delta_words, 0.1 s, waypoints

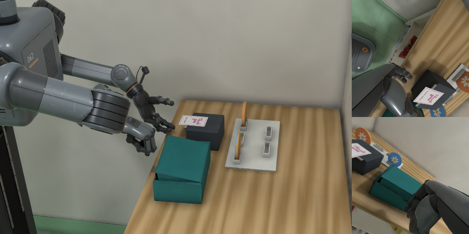R -131 897 1358, 8 100 -1, 95 -8 -32, 0, tips 23 44 81, 24 47 124, 6 44 75, -13 40 67. L -61 909 1604, 84 9 -53, 7 -100 -5, 85, tips 17 4 123, 28 -97 125, 6 -97 125, -13 -40 67. Base. Camera 1781, -2 50 87, 100 4 0

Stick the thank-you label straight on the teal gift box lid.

R down 1t500500500i500501500m500501500r500500500 L right 0 tipaway 0 open 1t500500500i500500500m500500500r500500500 B500500500
